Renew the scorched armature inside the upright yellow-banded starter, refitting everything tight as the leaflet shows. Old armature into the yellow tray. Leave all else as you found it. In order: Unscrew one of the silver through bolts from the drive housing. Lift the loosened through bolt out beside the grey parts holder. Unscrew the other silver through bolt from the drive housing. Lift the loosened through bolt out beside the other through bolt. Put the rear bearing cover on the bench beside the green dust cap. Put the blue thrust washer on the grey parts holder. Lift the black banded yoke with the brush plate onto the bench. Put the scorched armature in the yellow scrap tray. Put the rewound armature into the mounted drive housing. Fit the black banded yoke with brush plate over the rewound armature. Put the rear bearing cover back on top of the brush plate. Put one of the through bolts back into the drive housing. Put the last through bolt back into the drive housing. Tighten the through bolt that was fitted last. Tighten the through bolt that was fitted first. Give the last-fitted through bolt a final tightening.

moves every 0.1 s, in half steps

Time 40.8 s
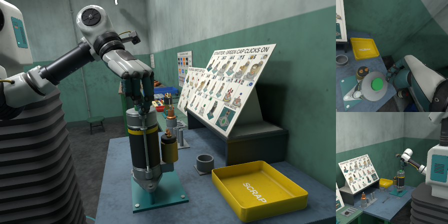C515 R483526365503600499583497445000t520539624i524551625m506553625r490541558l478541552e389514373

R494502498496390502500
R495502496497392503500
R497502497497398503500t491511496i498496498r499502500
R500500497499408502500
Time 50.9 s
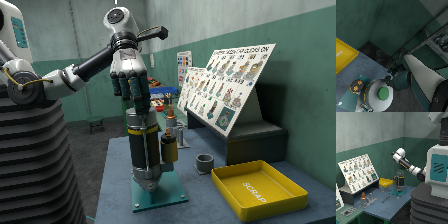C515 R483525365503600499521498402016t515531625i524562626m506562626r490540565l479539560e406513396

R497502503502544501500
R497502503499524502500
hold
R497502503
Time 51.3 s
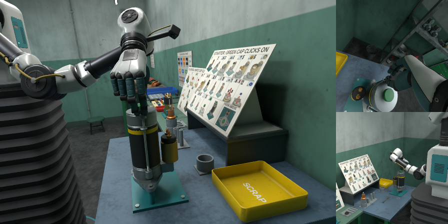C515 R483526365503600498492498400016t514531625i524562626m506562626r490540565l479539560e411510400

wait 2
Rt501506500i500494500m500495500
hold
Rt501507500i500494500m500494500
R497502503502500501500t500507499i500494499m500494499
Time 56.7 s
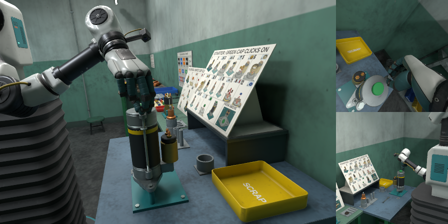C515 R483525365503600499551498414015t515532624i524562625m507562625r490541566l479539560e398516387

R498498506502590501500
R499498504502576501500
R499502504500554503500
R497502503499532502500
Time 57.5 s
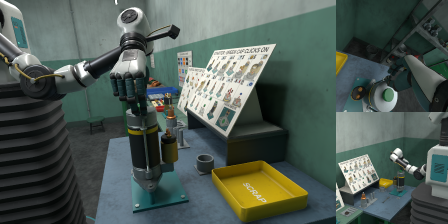C515 R483526365503600499492499400016t515531624i524562625m507562625r490541566l479539560e411510400

Rt500505500i500495500m500496500
hold
Rt500506500i500495500m500496500
Rt500506500i500495500m500496501
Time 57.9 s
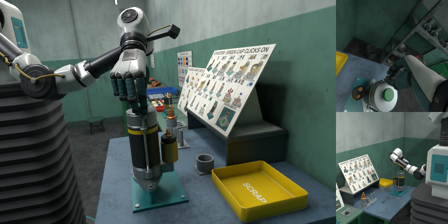C515 R483526365503600499492499400008t515535625i524557626m507558625r490541566l479539560e411510400

Rt500506500i500495500m500496501
Rt500501499i500494500m500495500
Rt500505498i499499499m499498499
Rt501510497i499498499m499497498r500500499l500500499
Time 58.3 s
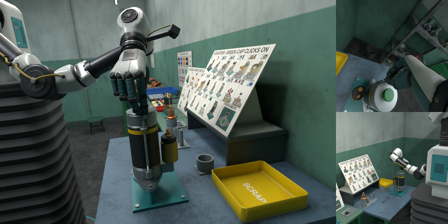C515 R483526365503600499492499400004t515535625i524553626m506555626r490541566l479539560e411510400

R497502503t501516495i499497498m499496497r500500497l501500497
Ri499496498
R497502500499494502500i499495498m500496498r500500497l501501497
R497502500499470502500r500500497l501500497
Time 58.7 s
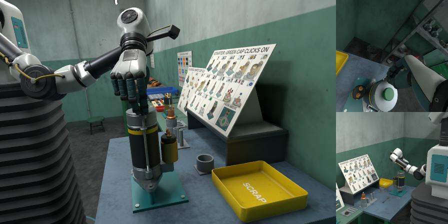C515 R483526366503600498496499400001t515538624i524553625m506554624r490540562l479539556e411510400

R496502499499442502500l500500498
R497502497499416502500r500500497l500500498
R497502497497400503500
R497502497496394502500t499513496i498495498m500498499r499500497l500501498
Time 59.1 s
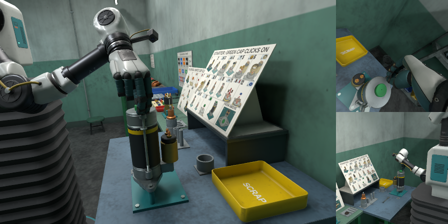C515 R483526365502600499553498416000t516538624i524553625m506553624r491540559l479539554e400516390

R497502497496392502500
R498502499497390503500
R498502499497390503500t498513496r500501499l500501499
R497502500499392502500
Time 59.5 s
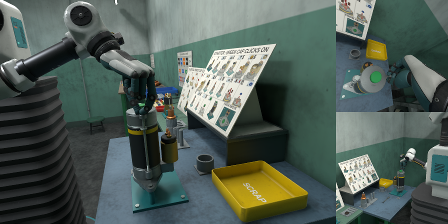C515 R483526365502600498598498478000t516538625i523554625m506553624r490541557l478541552e385509364

R497500500499394502500
R498500499499402502500r500501499l500501499
R498500499498408499500
R500502500498414499500
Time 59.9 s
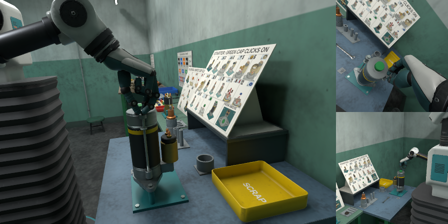C515 R483526365502600499589499545000t515540624i524555626m506554625r490542556l478542551e382494351

R501502498499414502500t498510496r500501499
R501502498499414502500
R500502500497408500500
R500502500497404500500
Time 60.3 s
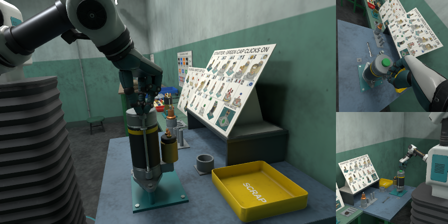C515 R483526364503600499546500589000t515540624i524555626m506554625r490543556l478542551e396494359

R502502501497412500500
R500502503497424500500
R497500503499452502500
R497500503499480502500
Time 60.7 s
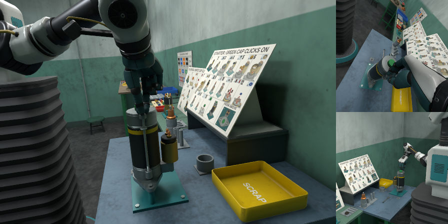C515 R483526364502600499505501600000t514540624i524555626m506554624r490543556l478542551e413487372

hold
hold
R497498503t499507498m500498500
R497496503498506499500t500503499i500498499m500499500
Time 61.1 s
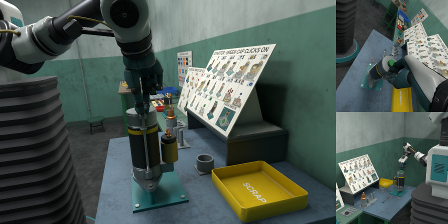C515 R483526364502600499503501600000t514539624i524555626m506554624r490543556l478542551e414487373

R496496502500528497500t500499500i500501500m500501500
R496496502501554498500t500497500i500503500m500503500
R496496502501576498500t500495500i500505500m500505500
R496496502503588497500t500494500i500508500m500507500r500498503l500499501
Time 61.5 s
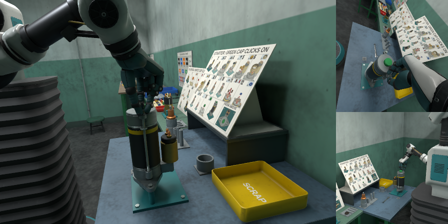C515 R483526364501600498538502593006t514536624i524558626m506557625r490543556l478542551e402493363

R496494505504590495500t501495500i500507500m500508500r500498506l501498505
R498496506504586495500i499505499m500503500r500499505l500498504
R499496507503584497500i499500499r500500503l501499506
R499496507503584497500i500498500r500500502
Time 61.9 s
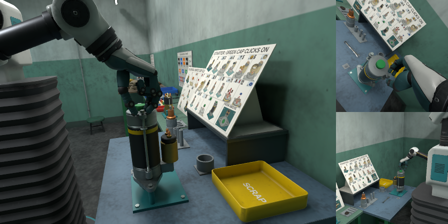C515 R483526364502600498589499545017t515532624i523564625m506563625r490541562l479540557e384494351

R499496507503584497500r500500502l501499503
R499498507504590498500r500500502l500500502
R499498504503598500500r500500502l500500501
R500496503501602498500r500500502
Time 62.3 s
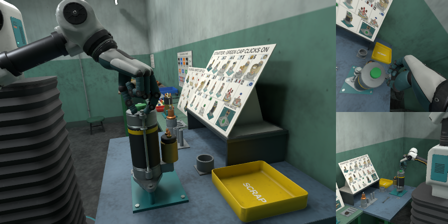C515 R483525365502600499598497480016t515531624i524562625m506563625r490541564l479539559e382503357

R502498504501602498500r500500502
R500498506503602500500
R499498504502602501500
R499498504502600501500
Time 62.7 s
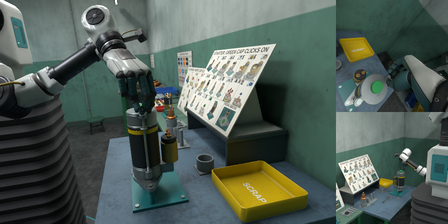C515 R483525365504600499565497424016t515531624i524562625m506563625r490541566l479539559e394516382

R499500504502598501500
R499498504502590501500
R499498504502576501500
R499500504502554501500
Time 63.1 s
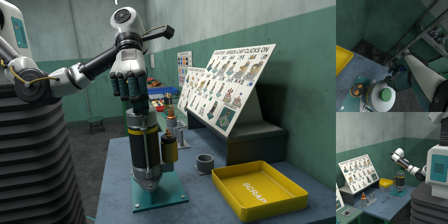C515 R483526365503600499502499400016t515531624i524562625m506563625r490541566l479539559e408512397

R497502503500532503500
R497500503499514502500
hold
R497500503500500500500
hold
